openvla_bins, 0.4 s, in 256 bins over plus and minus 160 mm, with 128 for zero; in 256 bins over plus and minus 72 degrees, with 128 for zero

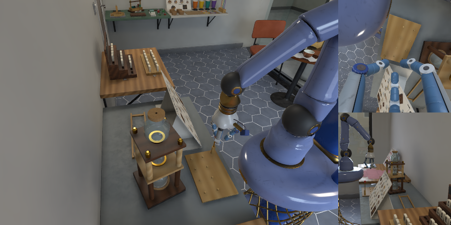R 201 98 753, 3 73 68, -100 3 2, 27, tips 0 -22 146, 18 11 146, -18 11 147. Base. Camera 815, 2 -77 -64

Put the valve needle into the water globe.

142 110 210 130 129 127 50 128 128 128 128 128 128 128 128 128 128 128 128
